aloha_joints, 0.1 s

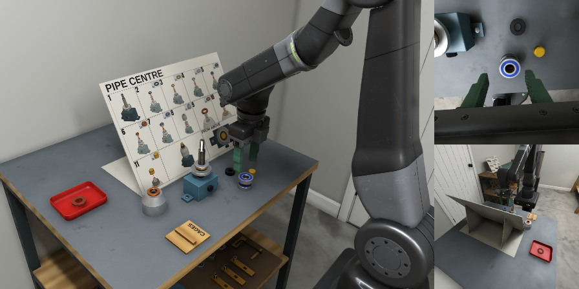R joints 4 27 100 0 53 -4, 462 -91 83, 0 0 -100, 1 -100 0, 55. Torso joints 419. Base. Camera 12 556 598, 56 -65 -51, -74 -67 5
[0.065, 0.471, 1.752, 0.004, 0.919, -0.077, 0.50, 0.419, 0.000, 0.000, 0.000]

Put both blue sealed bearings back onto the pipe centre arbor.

[0.076, 0.505, 1.783, -0.001, 0.851, -0.086, 0.50, 0.419, 0.000, 0.000, 0.000]
